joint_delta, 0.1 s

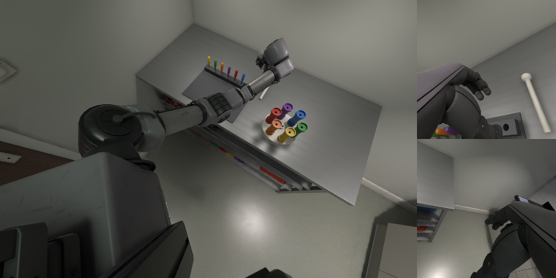R joints -9 120 130 72 -39 61, 486 -386 1226, 0 0 -100, 100 0 0, 96, tips 15 -12 123, 26 105 124, 5 106 125, -16 106 122, -40 102 103. L joints 51 16 50 -18 -76 44, 670 513 1035, -3 4 -100, -58 -82 -2, 53, tips 15 -13 124, 24 -81 125, 5 -81 125, -11 -40 66, -27 -38 59. Torso joints 766. Base. Head 69 69. Camera 180 52 1613, 13 34 -93, 93 -36 0

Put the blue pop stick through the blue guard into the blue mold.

L453544569590512414482t500489500i499510500m500510500r500501499l500500500 B500500500
